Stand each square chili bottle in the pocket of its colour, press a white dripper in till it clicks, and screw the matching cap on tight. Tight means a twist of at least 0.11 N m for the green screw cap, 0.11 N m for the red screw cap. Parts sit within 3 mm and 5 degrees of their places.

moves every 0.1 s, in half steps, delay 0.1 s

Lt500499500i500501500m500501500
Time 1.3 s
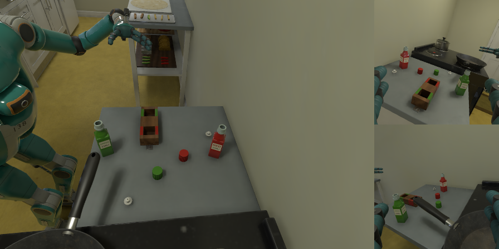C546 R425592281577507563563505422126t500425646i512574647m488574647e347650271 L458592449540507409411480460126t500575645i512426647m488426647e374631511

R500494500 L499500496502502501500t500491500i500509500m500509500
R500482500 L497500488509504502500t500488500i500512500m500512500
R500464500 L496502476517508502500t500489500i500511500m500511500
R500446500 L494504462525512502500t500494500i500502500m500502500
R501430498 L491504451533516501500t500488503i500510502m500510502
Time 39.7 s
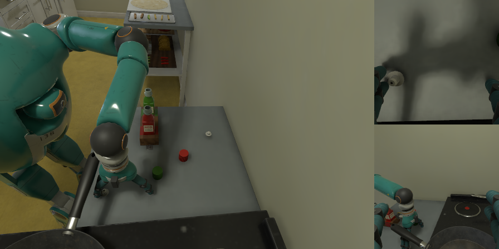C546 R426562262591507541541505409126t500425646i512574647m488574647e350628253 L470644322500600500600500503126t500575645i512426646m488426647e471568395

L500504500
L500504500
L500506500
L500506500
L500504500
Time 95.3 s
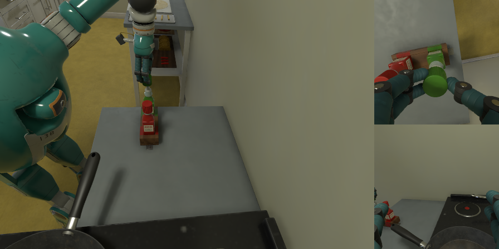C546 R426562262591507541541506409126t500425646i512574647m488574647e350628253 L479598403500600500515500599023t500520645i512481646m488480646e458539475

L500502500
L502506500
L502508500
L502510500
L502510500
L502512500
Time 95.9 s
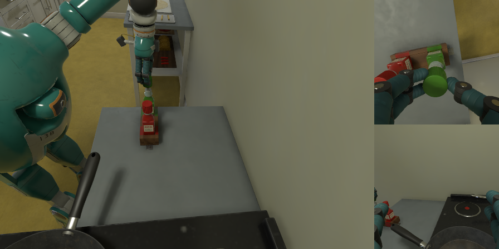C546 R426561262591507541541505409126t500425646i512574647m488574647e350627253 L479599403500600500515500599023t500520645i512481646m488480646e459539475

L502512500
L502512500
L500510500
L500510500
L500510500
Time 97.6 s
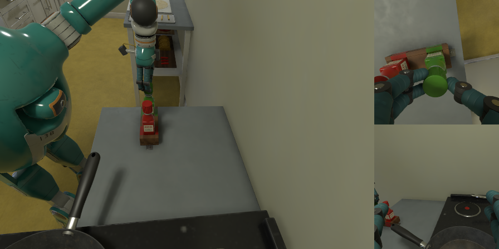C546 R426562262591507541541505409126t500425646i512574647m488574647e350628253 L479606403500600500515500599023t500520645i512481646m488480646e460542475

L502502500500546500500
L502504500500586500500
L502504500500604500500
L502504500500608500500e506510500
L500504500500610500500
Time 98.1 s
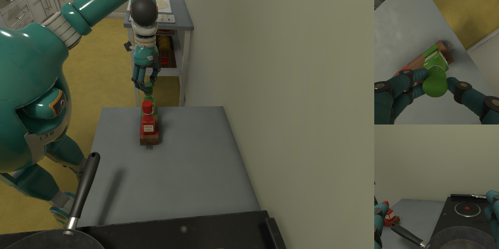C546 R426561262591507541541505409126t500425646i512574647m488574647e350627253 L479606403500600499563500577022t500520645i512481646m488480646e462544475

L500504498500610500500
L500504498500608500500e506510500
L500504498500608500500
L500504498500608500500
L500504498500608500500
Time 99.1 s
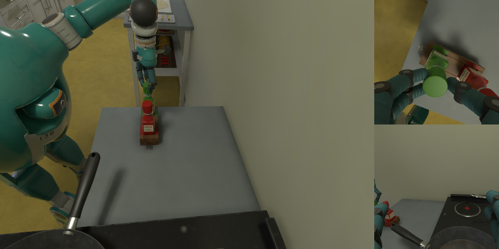C546 R426561262591507541541505409126t500425646i512574647m488574647e350627253 L479607402500600500539500408022t500520645i512481646m488480646e465550476

L498504500500610500500
L498504500500608502500
L498504500500608502500e506514502
L500504500498608500500
L498504502500610500500e504512502
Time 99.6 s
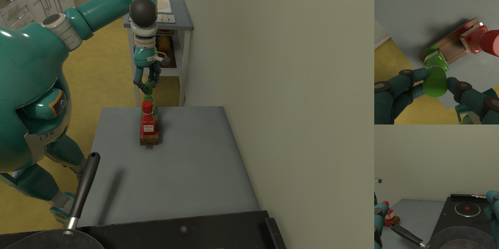C546 R426561262591507541541505409126t500425646i512574647m488574647e350627253 L479607402500600500442500419022t500520645i512481646m488480646e466553476

L498504502500610500500
L500504502500610502500t500486495i500511496e504512502
L500504502500608502500
L500504502500608500500
L500504502500610500500e504510498
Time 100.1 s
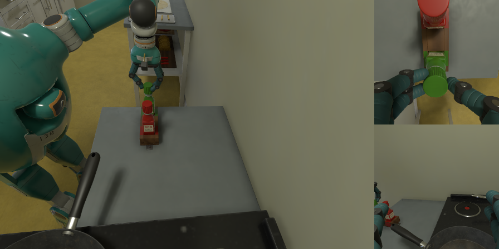C546 R426562262591507541541505409126t500425646i512574647m488574647e350628253 L479607402500600499400500507022t500520645i512481646m488480646e467557476

L500504502500610502500
L502504502500610502500
L502504502500602500500t500489496i500508497m500509497e504510498
L502502500500564500500t500496499i500503499m500503499
L500500500t500501500i500499500m500499500
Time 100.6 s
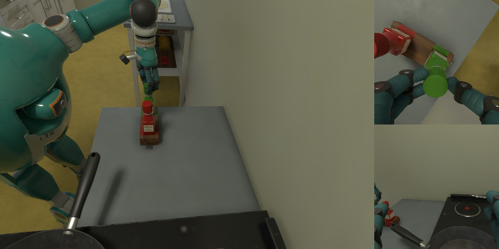C546 R426561262591507541541505409126t500425646i512574647m488574647e350628253 L479607403500600499453501588023t500520645i512481646m488480646e468560476

L500500500500482500500t500502500i500498500m500498500
L500500500500452500500t500503500i500497500m500497500
L500500500500422500500t500504500i500496500m500496500
L500500498502400500500t500503500e496484498
L500500498502392500500m500498500
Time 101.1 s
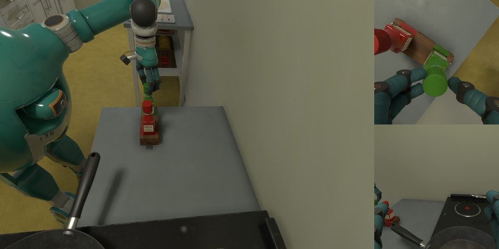C546 R426561262591507541541505409126t500425646i512574647m488574647e350628253 L479607403500600499433501574030t500524645i512478646m488477646e468559476

L500500498500392500500i500498500
L500502500500390500500t500501500
L500500500500390500500e492482500
L500500498500390500500
L498500498500390500500
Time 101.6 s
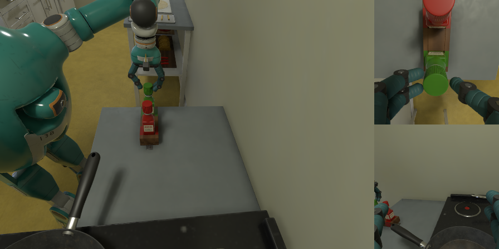C546 R426562262591507541541505409126t500425646i512574647m488574647e350628253 L479607402500600500402500482035t500526645i512475646m488475646e467555476

L500500498500390498500
L502500500502390500500m500499500e496486496
L502500500500390500500
L500500500500390500500
L500500500500390500500
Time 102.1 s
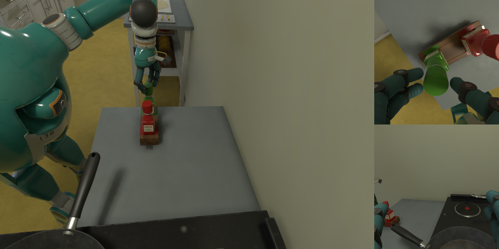C546 R426561262591507541541505409126t500425646i512574647m488574647e350627253 L479607402500600499466500406035t500527645i512475646m488474646e466552476

L502498500500390500500t500496500i500504500m500504500e492484500
L502500500502390500500t500490500i500505500m500510500
L500500500502398500500t500495500
L500500500500436500500t500495500i500505500m500505500
Lt500497499i500502499m500501499
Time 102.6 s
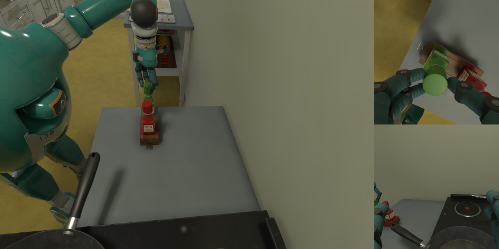C546 R426562262591507541541505409126t500425646i512574647m488574647e350628253 L479607402500600500562500422026t500521646i512478647m488480647e465549475

L500502502500496500500t500490497i500505498m500505498
Lt500485494i500509497m500510496
L500500500t500484494i500511497m500511496
Li500512496m500512496
L500500500500508500500
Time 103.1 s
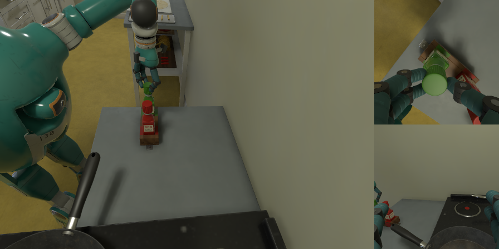C546 R426562262591507541541505409126t500425646i512574647m488574647e350627253 L479607402500600500570500428023t500519645i512479646m488480646e464549476

L500500500500544500500
L500500500500584500500e502504500
L500500500500602500500
L498500500500604500500
L498500500498606500500e504510500
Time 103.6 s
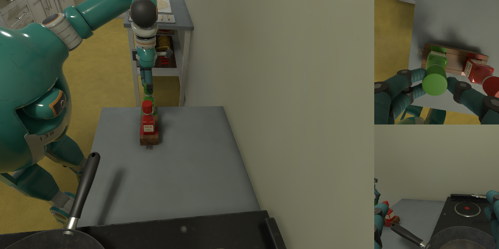C546 R426562262591507541541505409126t500425646i512574647m488574647e350628253 L479607402500600500515500401023t500520645i512479646m488481646e465551476

L500500500498606500500
L500500500500606500500
L500500500500606500500e504510502
L500500500500606500500
L498500502500606500500
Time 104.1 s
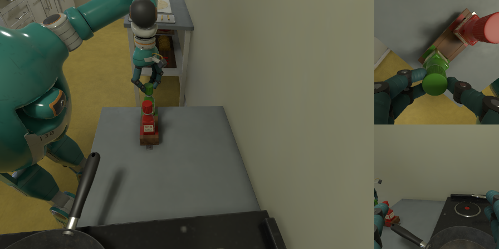C546 R426562262591507541541506409126t500425646i512574647m488574647e350628253 L479607402500600500425500433023t500520645i512479646m488481646e466554476

L498500502500606500500e504512502
L500500500500606502500
L500500500500606502500e504508498
L500500500498606500500
L500500500498606500500
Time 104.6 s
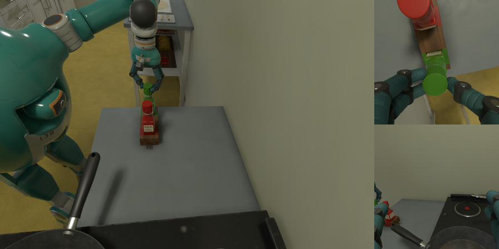C546 R426562262591507541541506409126t500425646i512574647m488574647e350628253 L479607402500600500404500527023t500520645i512479646m488481646e468557476

L502500502500606500500e504510500
L502500500500604500500
L500500500500598500500t500489496i500509498m500508498
L500500500500562500500t500496499i500503499m500503499
Lt500501500i500499500m500499500
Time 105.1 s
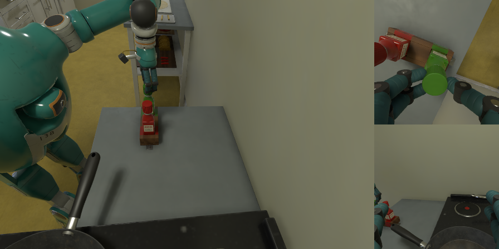C546 R426562262591507541541505409126t500425646i512574647m488574647e350627253 L479607403501600499464501593023t500520645i512479646m488480646e469560476

L500500500502482500500t500502500i500498500m500498500e498492500
L498500500502452500500t500503500i500497500m500497500
L498500500500422500500t500503500i500496500m500496500
L500500500500402500500t500503500i500497500e494488504
L500500500500394500500i500499500
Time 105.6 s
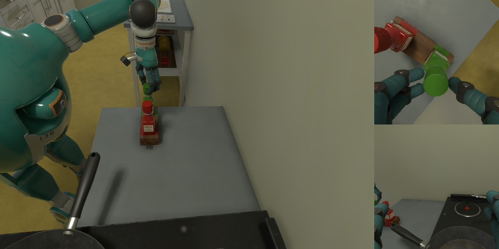C546 R426562262591507541541505409126t500425646i512574647m488574647e350628253 L479607403500600500431500572031t500524646i512475646m488476646e469559476

L500500498500392500500t500502500
L500500498500392500500m500499500e494486502
L500500498500392500500
L500500498500390500500t500501500
L500500498500392500500
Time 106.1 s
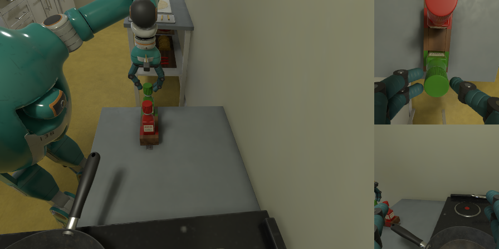C546 R426561262591507541541505409126t500425646i512574647m488574647e350628253 L479607402500600500402500479035t500526646i512474646m488475647e467556476

L500500500500392500500e492482500
L500500500500390500500
L500500500502390500500
L502500500502392500500
L502500500500392498500
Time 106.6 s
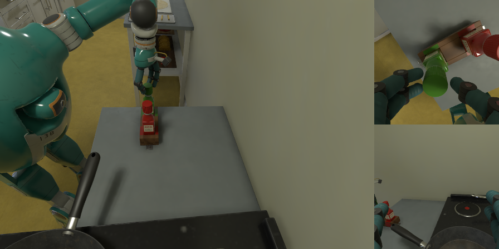C546 R426562262591507541541505409126t500425646i512574647m488574647e350628253 L479608402500600500467500405035t500527646i512474646m488474647e466553476

L502500500500392498500e492484500
L500500500500392500500
L500498500500392500500
L502500502500390500500
L502500502500390500500t500496500i500504500m500504500e494486496
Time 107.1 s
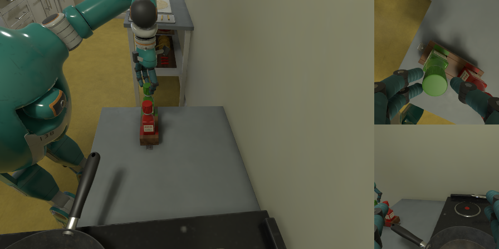C546 R426562262591507541541505409126t500425646i512574647m488574647e350628253 L479607402501600499563499423035t500527646i512474646m488474647e465550476

L500500500500392500500t500495500i500510500m500505500
L500500500500400500500t500495500i500504500m500505500
L500502500500436500500t500495500i500499500m500505500
L500500500500478500500t500499500i500501500m500501500
Lt500494498i500505499m500505498
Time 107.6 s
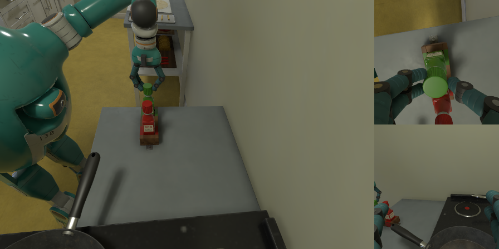C546 R426562262591507541541505409126t500425646i512574647m488574647e350628253 L480608402501600499600499492027t500522646i512479647m488478647e463548476

Lt500489496i500511498m500509497
L500500500500508500500t500485494i500512496m500512496
L500498500500542500500e500498498
L500498498500580500500t500487495i500509497
L500500498500600500500t500490497i500507498m500509498
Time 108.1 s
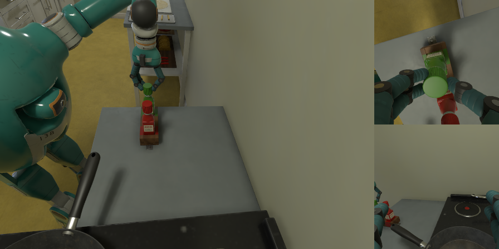C546 R426561262591507541541505409126t500425646i512574647m488574647e350627253 L480608402500600500595500470023t500521645i512482646m488480646e463548476

L500500500500602500500
L500498500500602500500e502506502
L498500500500602500500
L498500498500602500500
L498500498500602500500
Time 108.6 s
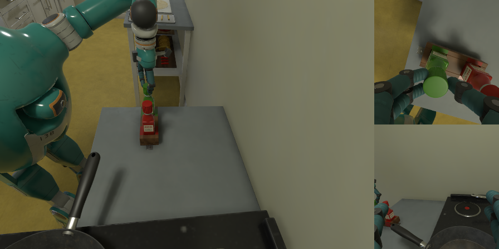C546 R426562262591507541541505409126t500425646i512574647m488574647e350628253 L479608402500600500530500405024t500521645i512481646m488480647e465550476

L500500500500602500500e504510502
L498500502500602502500
L498500500500602502500e502506504
L498500500498602500500
L500500500498602500500
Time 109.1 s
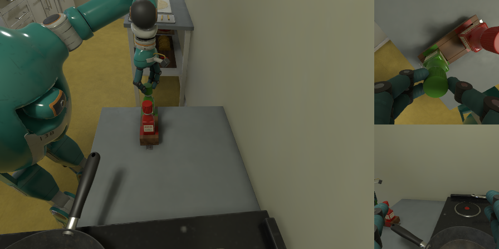C546 R426561262591507541541505409126t500425646i512574647m488574647e350627253 L479608402500600500439500421024t500521645i512481646m488480647e466553476

L500500502500598500500
L500500502500584500500e502506500
L498500500500568500500
L498498500500560500500
L500500500500560500500
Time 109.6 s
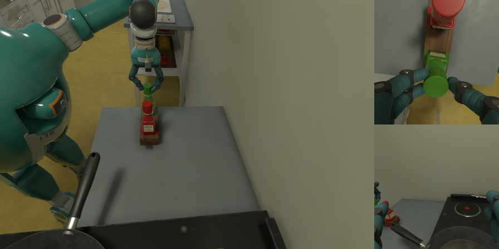C546 R426562262591507541541506409126t500425646i512574647m488574647e350628253 L479608402501600500401501487024t500521645i512481646m488480647e467556476

L500500500500558500500
L500498502500558502500e500502502
L500500502500558502500
L500500500500558500500t500488495i500509497m500510496
L500500500500558500500t500486495i500511496m500510496
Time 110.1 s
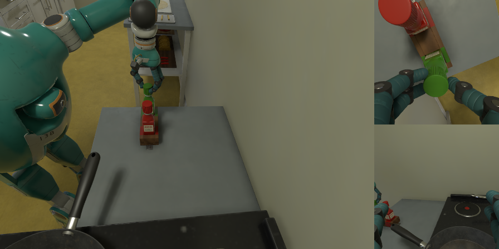C546 R426561262591507541541505409126t500425646i512574647m488574647e350627253 L479608402500600500409500541023t500521645i512481647m488481647e468558476

L500500500500556500500t500485494i500512496m500511496
L500498500500542500500
L500500500500494500500
hold
hold
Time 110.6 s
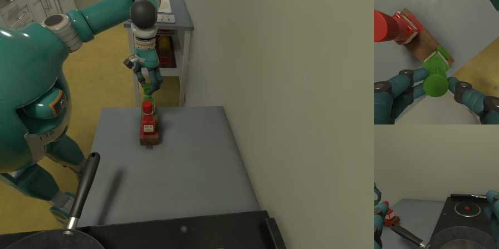C546 R426561262591507541541505409126t500425646i512574647m488574647e350627253 L479608402500600500422500562023t500521645i512481647m488481646e469559476

hold
hold
L500500500500494500500
L500500500500492500500t500489496i500509497m500508497
L500500500500494500500t500496499i500503499m500503499
Lt500501500i500499500m500499500
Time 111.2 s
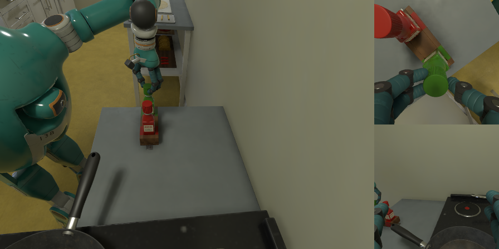C546 R426562262591507541541505409126t500425646i512574647m488574647e350627253 L479608402500600500419500559023t500521645i512481647m488480646e468559476

Lt500502500i500498500m500498500
Lt500503500i500497500m500497500
Lt500503500i500497500m500497500
hold
Li500497500
L500498500t500503500i500495500m500496500
L500494500t500506500i500493500m500494500
L500486500m500494500
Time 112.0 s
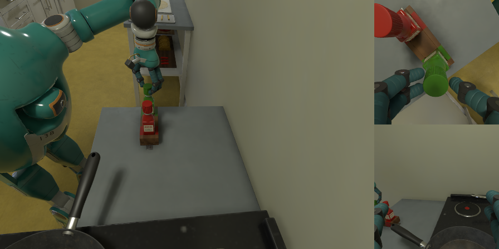C546 R426562262591507541541505409126t500425646i512574647m488574647e350627253 L479608402500600500419500558034t500526645i512475647m488475647e468559476

L500474500
L500464500
L502452498
L506442496e496474490
L510434496498500496500
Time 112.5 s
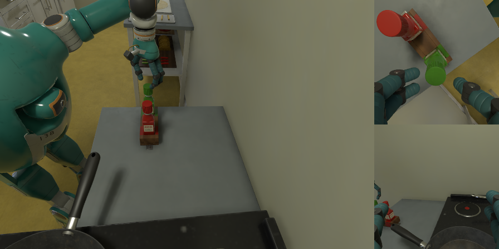C546 R426561262591507541541505409126t500425646i512574647m488574647e350627253 L479600402500600499419501558045t500531645i512470647m488470647e468557475

L512428494498500492500
L514432494496500492500
L514440494496500492500
L510456496498500494500
L506472496500500496500
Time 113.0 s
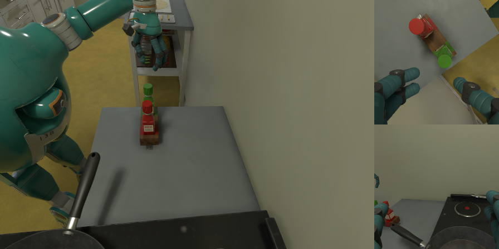C546 R426562262591507541541505409126t500425646i512574647m488574647e350627253 L483582401506600497419507558045t500531645i512470647m488470647e467550472

L504488498
hold
hold
hold
hold
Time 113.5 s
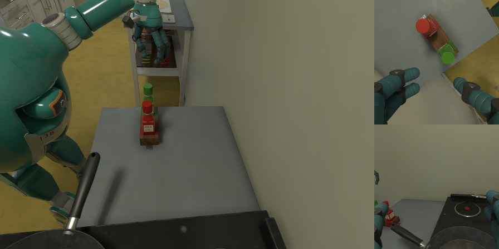C546 R426562262591507541541506409126t500425646i512574647m488574647e350627253 L484578401508600497419508558045t500531645i512470647m488470647e467549471

hold
hold
hold
hold
hold
